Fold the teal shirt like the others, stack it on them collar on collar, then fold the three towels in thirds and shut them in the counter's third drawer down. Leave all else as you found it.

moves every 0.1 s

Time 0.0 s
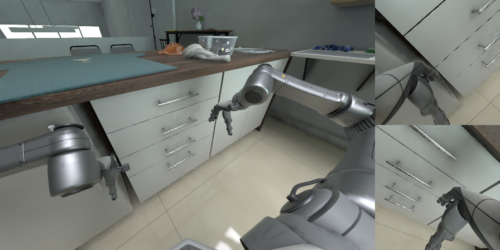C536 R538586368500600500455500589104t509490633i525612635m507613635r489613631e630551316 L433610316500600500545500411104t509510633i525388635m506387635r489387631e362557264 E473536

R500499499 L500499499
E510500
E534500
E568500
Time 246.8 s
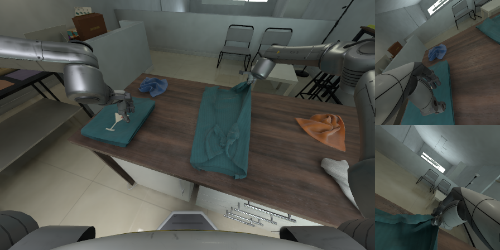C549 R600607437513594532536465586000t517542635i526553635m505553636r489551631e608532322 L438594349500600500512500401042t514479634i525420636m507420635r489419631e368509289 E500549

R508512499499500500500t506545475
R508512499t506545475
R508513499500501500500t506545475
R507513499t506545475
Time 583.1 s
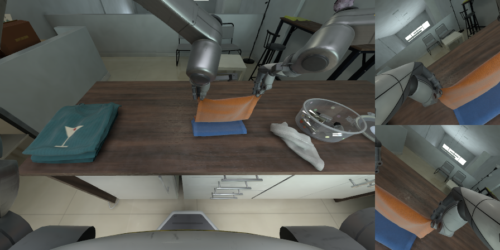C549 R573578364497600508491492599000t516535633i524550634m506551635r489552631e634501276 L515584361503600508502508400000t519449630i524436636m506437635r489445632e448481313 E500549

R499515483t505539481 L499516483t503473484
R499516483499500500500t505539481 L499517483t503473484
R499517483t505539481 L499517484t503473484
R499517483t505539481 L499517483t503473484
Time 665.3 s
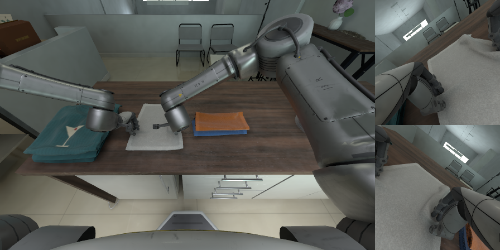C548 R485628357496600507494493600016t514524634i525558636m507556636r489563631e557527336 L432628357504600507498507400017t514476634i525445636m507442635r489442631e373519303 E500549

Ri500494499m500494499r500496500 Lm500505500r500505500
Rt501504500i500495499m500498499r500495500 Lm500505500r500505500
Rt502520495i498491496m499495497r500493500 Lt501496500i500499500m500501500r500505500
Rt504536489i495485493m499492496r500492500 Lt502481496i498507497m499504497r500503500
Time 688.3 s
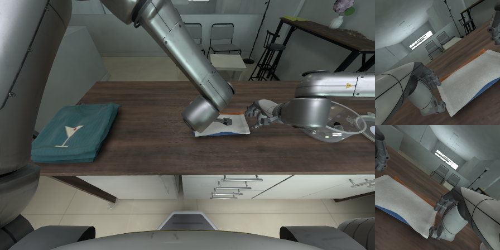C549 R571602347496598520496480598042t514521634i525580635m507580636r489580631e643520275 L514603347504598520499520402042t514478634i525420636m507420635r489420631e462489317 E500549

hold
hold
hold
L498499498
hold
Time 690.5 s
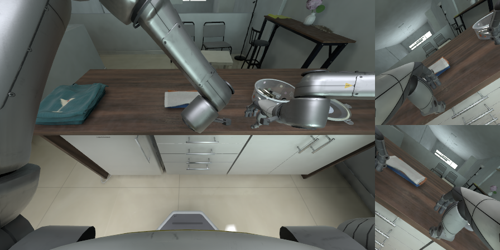C548 R570602348496598520496480598042t514521634i525580635m507580636r489580631e642520276 L513603348503598520499520402042t514478634i525420636m507420635r489420631e461489318 E500549

B479483500
B488491500
hold
hold
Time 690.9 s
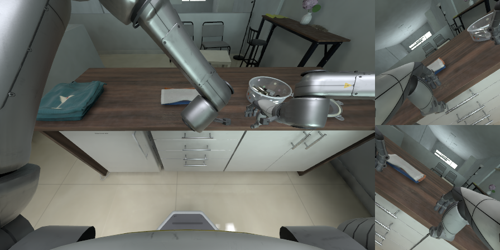C548 R570602348496598520496480598042t514521634i525580635m507580636r489580631e642520276 L513603348503598520499520402042t514478634i525420636m507420635r489420631e460489318 E500549

hold
hold
hold
hold
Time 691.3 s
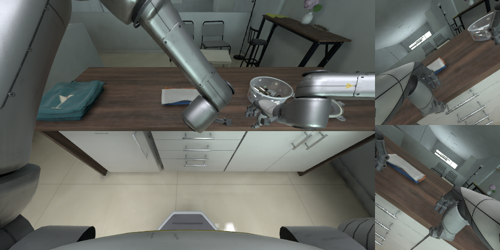C549 R571602347496598520496480598042t514521634i525580635m507580636r489580631e643520274 L514603347504598520499520402042t514478634i525420636m507420635r489420631e462489316 E500549

hold
R498499500
hold
hold
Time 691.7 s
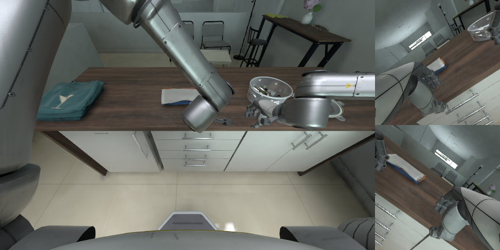C549 R571602347496598520496480598042t514521634i525580635m507580636r489580631e643520274 L514603347504598520499520402042t514478634i525420636m507420635r489420631e461489316 E500549

R499505496499507503500 L498498502
R498512493498513506500 L496498505
R497516493498516506500 L495499508499500500500
R496516493498516506500 L495499508
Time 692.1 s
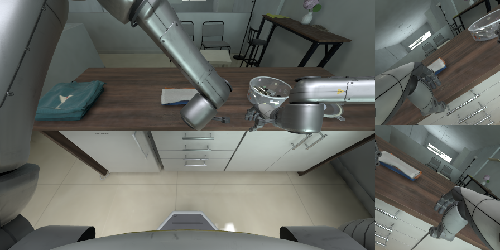C549 R570606345492598518512483598042t514521634i525580635m507580636r489580631e642522279 L513603349503598519499519402042t514478634i525420636m507420635r489420631e459489317 E500549

R497515493498516507500 L495498508
R497515492498516507500 L495498507500499501500
R497515491498516506500 L495498507
R497515492497517506500 L496498507
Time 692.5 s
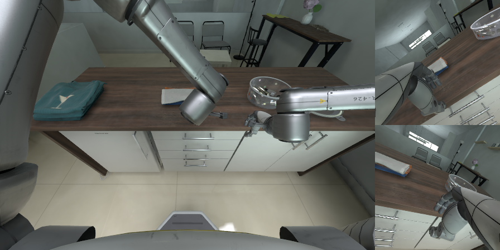C549 R569613342486597518536488592042t514521634i525580635m507580636r489580631e640527286 L511602353502598519499519402042t514478634i525420636m507420635r489420631e457489318 E500549

R497515493497517507500 L495498508499500500500
R497515493498516507500e493512516 L495498508
R497515492498516506500 L495498507
R498515492498516506500 L495498507
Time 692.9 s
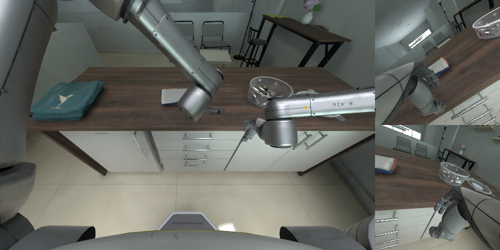C549 R568619340481596519556495583042t514521634i525580635m507580636r489580631e637533293 L510602356502598518499518402042t514478634i525420636m507420635r489420631e455489318 E500549

R497516492497516506500 L496498507499500501500
R497516492497516507500 L496498507
R497515492498516507500 L495498507
R498515492498516506500 L495498507500499500500
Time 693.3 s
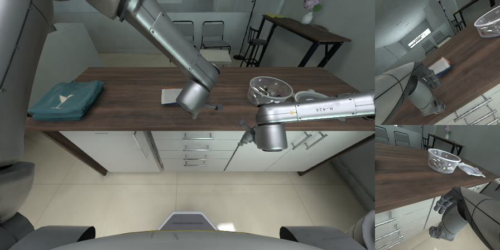C549 R567627337475595520576506565042t514521634i525580635m507580636r489580631e635540297 L508601360501599516499516401042t514478634i525420636m507420635r489420631e453489318 E500549

R497515492498516506500 L496498507
R497515492498516507500 L496498508
R497515492498516507500 L495499508499500500500
R497515492497516507500 L495498507
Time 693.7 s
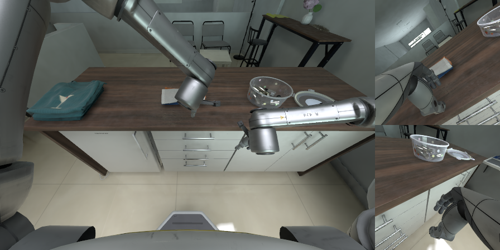C549 R566634334471593524588516545042t514521634i525580635m507580636r489580631e633548300 L507601364501599516500516401042t514478634i525420636m507420635r489420631e451489319 E500549

R497515492497516507500 L495498507500500501500
R496516493498516507500e495515505 L495498508500500501500
R492521495499515508500 L494499513e497503503
R486526497499514510500 L493499518499500500500e494505504
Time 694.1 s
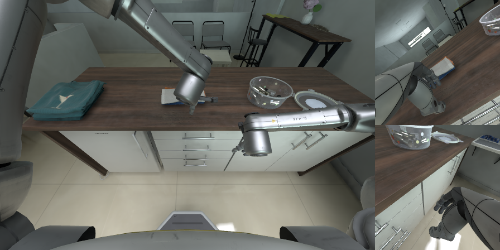C549 R564641332467590528594527523042t514521634i525580635m507580636r489580631e632555302 L505601368500599515500515401042t514478634i525420636m507420635r489420631e449490320 E500549

R484528498499514512500 L492499521e492507505
R483528498499515512500 L491499522e491508506
R483528498499515512500 L492498521500500499500e492508506
R483529497500514512500 L492499521
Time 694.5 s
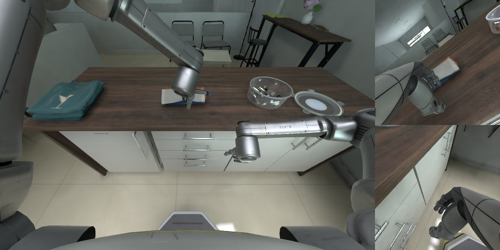C549 R557654331459584535590543502042t514521634i525580635m507580636r489580631e629567303 L502601377500599514500514401042t514478634i525420636m507420635r489420631e445492321 E500549

R483528498500514512500 L491499521499500500500
R484528498500514512500 L491499521
R483528498499515512500 L492499521
R483528498499515512500 L492499521
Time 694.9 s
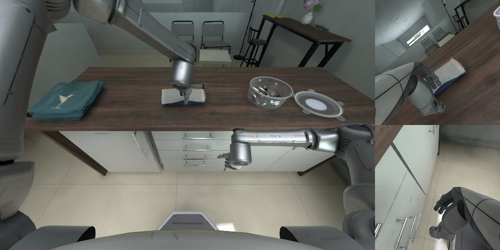C549 R550666331453577544579558483042t514521634i525580635m507580636r489580631e627580300 L499601387499599513500513401042t514478634i525420636m507420635r489420631e442496323 E500549

R483528498500514511500 L492499521500500499500
R483528497500514511500 L491499521499500499500
R483528497500514512500 L492499521
R483528498500515512500 L492498521500500500500
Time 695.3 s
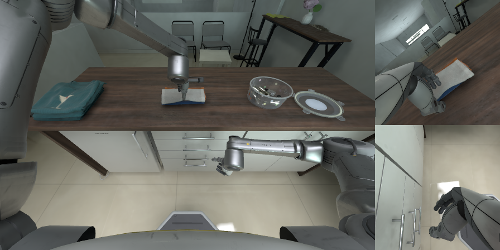C549 R543678331451569554563570467042t514521634i525580635m507580636r489580631e624593296 L496601396500599511500511401042t514478634i525420636m507420635r489420631e439500326 E500549

R483529498499515512500 L492499520500500500500
R482528498499514512500 L492499521
R483528497500514512500e489526487 L491499521
R483528498501515511500 L491499520499500500500
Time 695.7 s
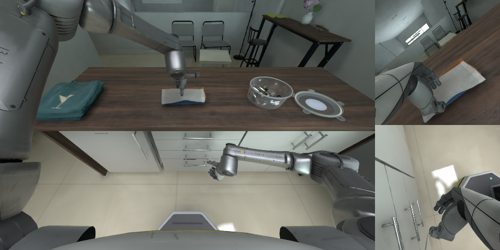C549 R536689331452562562544578456042t514521634i525580635m507580636r489580631e620605290 L493601404500599511500511401042t514478634i525420636m507420635r489420631e436505328 E500549

R483529503503515508500 L494499512
R482531508506515504500
R482531510508516502500
R483529510508516502500e468531491
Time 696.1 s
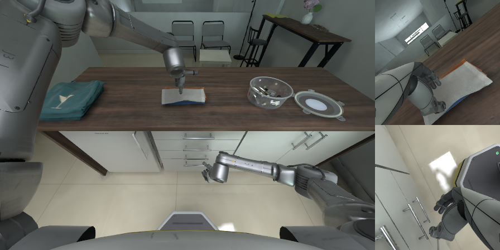C549 R529704335464552578524585454042t514521634i525580635m507580636r489580631e610619283 L492601409500600510500510400042t514478634i525420636m507420635r489420631e435507329 E500549

R485523507506512502500e472507519
R485516503504508502500e470480553
R488512503503506501500e455457580
R494512504502506500500e438449583
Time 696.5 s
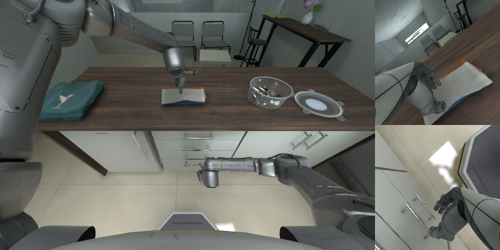C549 R523712337474545586514590458042t514521634i525580635m507580636r489580631e596615301 L492601409500600510500510400042t514478634i525420636m507420635r489420631e435507329 E500549

R500511507502507499500e427454567
R498516511504510499500e423474540
R490524514506514500500e428499513
R484530514507516502500e440519492
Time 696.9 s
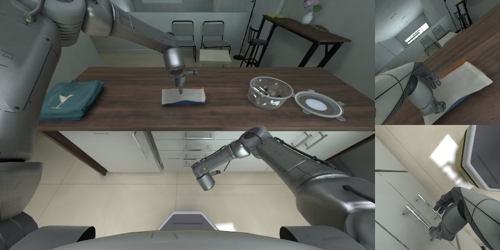C549 R522719342486538591508593463042t514521634i525580635m507580636r489580631e567605319 L492601409500600510500510400042t514478634i525420636m507420635r489420631e436507329 E500549

R483530512506517502500e452528480
R488520507504512501500e470521483
R495508501e487509492
hold
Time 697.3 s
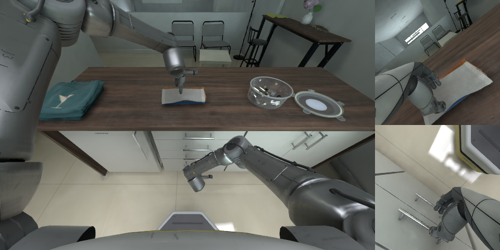C549 R517728346500531595500595469042t514521634i525580635m507580636r489580631e554612313 L492601409500600510500510400042t514478634i525420636m507420635r489420631e436507329 E500549

hold
hold
hold
L501499499
R501499500 L502499499
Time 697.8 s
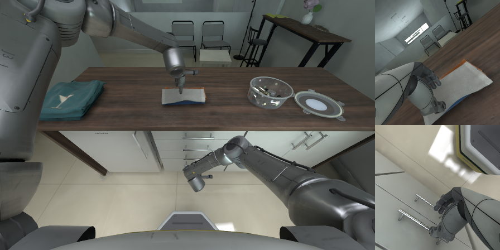C549 R517728346500532595500595468042t514521634i525580635m507580636r489580631e554612313 L492601409500600510500510400042t514478634i525420636m507420635r489420631e436507329 E500549

hold
hold
hold
R500501506
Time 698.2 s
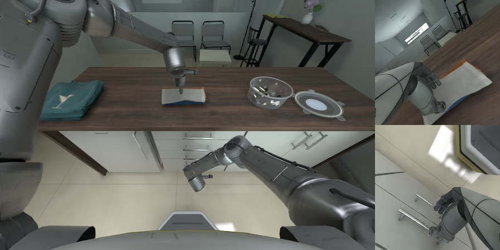C549 R518728346500532595500595468042t514521634i525580635m507580636r489580631e554612313 L492601409500600510500510400042t514478634i525420636m507420635r489420631e436507329 E500549

R501502513
R502503517
R502503517
R501502517
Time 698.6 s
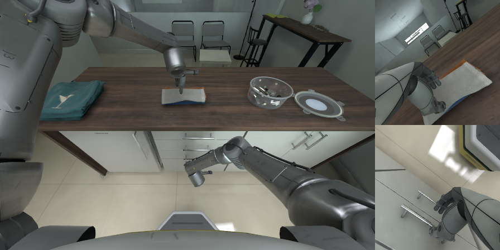C549 R518730353500532595500595468042t514521634i525580635m507580636r489580631e553613312 L492601409500600510500510400042t514478634i525420636m507420635r489420631e436507329 E500549

R501502517
R501502515
R500503513
R500503512
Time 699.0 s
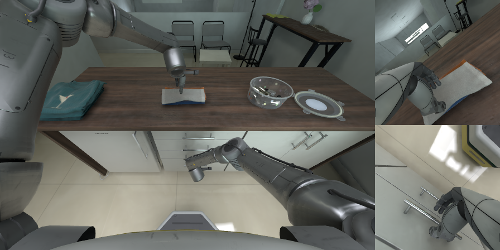C549 R518731360500532595500595468042t514521634i525580635m507580636r489580631e551614311 L492601409500600510500510400042t514478634i525420636m507420635r489420631e436507329 E500549

R500503511
R501503511
R500503511
R500501506
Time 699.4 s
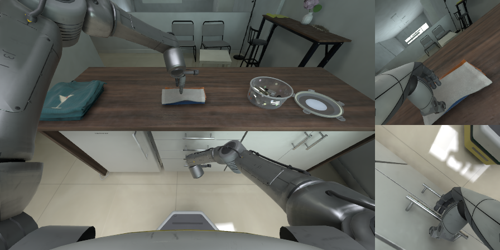C549 R518733365500532595500595468042t514521634i525580635m507580636r489580631e548615309 L492601409500600510500510400042t514478634i525420636m507420635r489420631e436507329 E500549

R500499501
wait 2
Rt500502500i500499500m500498500r500498500
Rt501505500i500496500m500494500r500495500
Ri500496500
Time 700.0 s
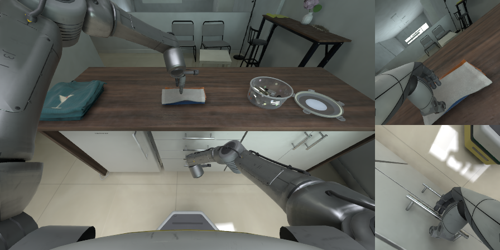C549 R518733365500532595500595468039t514523634i525578635m507578636r489578631e548616309 L492601409500600510500510400042t514478634i525420636m507420635r489420631e436507329 E500549

Rt501504500i500496500m500494500r500495500
Rt501504500i500496500m500494500r500495500
Ri500496500m500494500r500495500
Rt501504500i500496500m500494500r500495500
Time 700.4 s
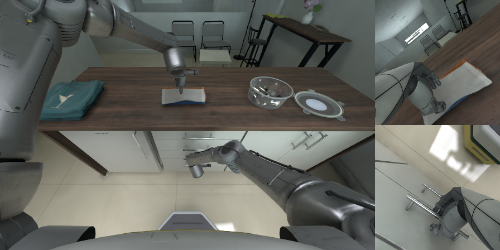C549 R518733365500532595500595468027t515528634i525573635m507570636r489572631e548616309 L492601409500600510500510400042t514478634i525420636m507420635r489420631e436507329 E500549

Rt501504500i500496500m500494499r500495500
Ri500496500m500494499r500495500
Rt501504500i500495500m500495500r500495500
Rt501504500i500495500m500496500r500495500
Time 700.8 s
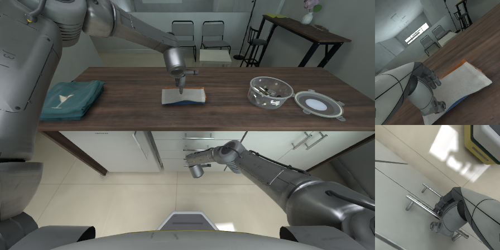C549 R518733365500532595500595468018t516532634i525569635m507563635r489566631e548616309 L492601409500600510500510400042t514478634i525420636m507420635r489420631e436507329 E500549

Rt501504500i500495500m500496500r500495500
Rt501504500i500495500m500495500r500495500
Rt501504500i500495500m500495500r500495500
Rt501504500i500495500m500496500r500495500
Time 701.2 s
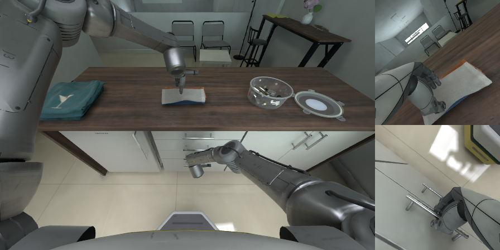C549 R518733365500532595500595468007t516537634i525562635m507558635r489560632e548616309 L492601409500600510500510400042t514478634i525420636m507420635r489420631e436507329 E500549

Rt501504500i500495500r500500499
Rt501504500i500495500r500501499
Rt501504501i500497500
Rt501504500i499499499
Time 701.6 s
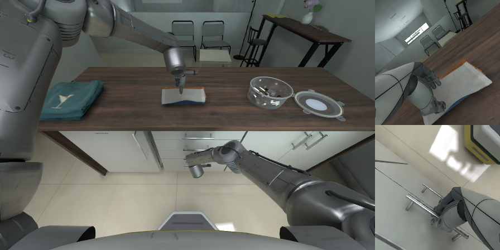C549 R518733365500532595500595468000t517542634i526558636m507555635r489560631e548616309 L492601409500600510500510400042t514478634i525420636m507420635r489420631e436507329 E500549

Rt500506498i498493498m500498499r500499500
Rt502521490i497485493m499493496r500497499
Rt504534481i495477489m499489494r500494498
Rt505537479i494475487m499489494r500494497
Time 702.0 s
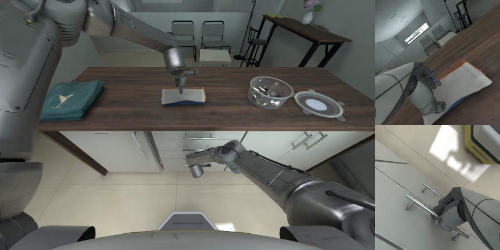C549 R518733365500532595500595468000t518546633i526556635m507553634r489558631e548616309 L492601409500600510500510400042t514478634i525420636m507420635r489420631e436507329 E500549

Rt504535481i494477489r500495498
R500499494t504534481
R500499491t504534481i494476488m498490495
R500499489t504535481e500499501
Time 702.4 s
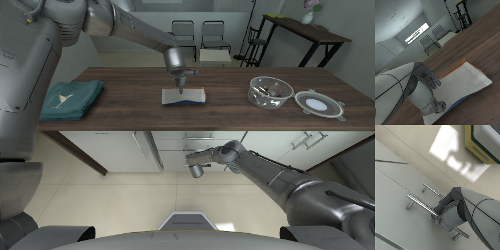C549 R518733365500531595500595469000t518546633i525556636m508552634r489557630e548616309 L492601409500600510500510400042t514478634i525420636m507420635r489420631e436507329 E500549

R500499487t504535481e500499501
R500499485t504536480i494475488
R500499483t505537479
R500499479t505537479
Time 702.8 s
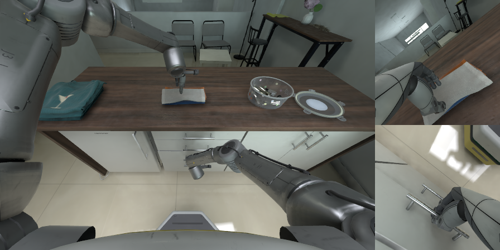C549 R518733363500531595500595469000t518546633i525556636m508552634r489558631e549615309 L492601408500600510500510400042t514478634i525420636m507420635r489420631e436507328 E500549

R500498477t505537479
R500498477t505536479
R501498480t505536479
R501498481t505536479
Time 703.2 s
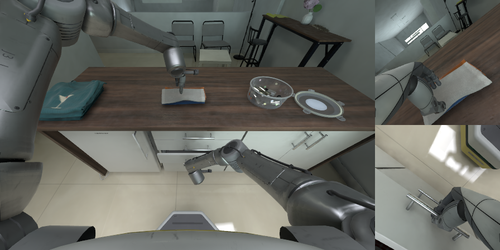C549 R518733356500531595500595469000t518546633i525556636m508552634r489557631e551615310 L492600409500600510500510400042t514478634i525420636m507420635r489420631e436507329 E500549

R501498482t505536480
R500498488t505536479
R500498494t505536479
Rt505536480
